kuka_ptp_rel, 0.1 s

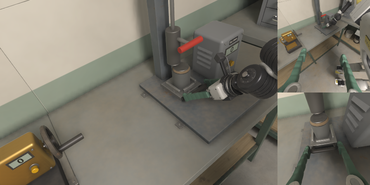R joints 58 107 -79 119 -2 -46 -53, 404 -758 925, 55 -55 -63, -71 -71 0, 99. L joints 126 38 -45 143 -66 16 -62, 348 17 1285, 10 -79 -60, -98 1 -17, 124. Torso joints 443. Camera 458 -204 1449, 23 -70 -68, -97 -17 -15

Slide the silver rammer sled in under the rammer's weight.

R: PTP_REL {A1 0.23, A2 -0.39, A3 0.79, A4 -1.12, A5 -1.20, A6 0.76, A7 0.35}
R: GRIP(89.9)
L: PTP_REL {A1 0.01, A2 0.09, A3 0.08, A4 0.11, A5 0.04, A6 0.06, A7 0.08}
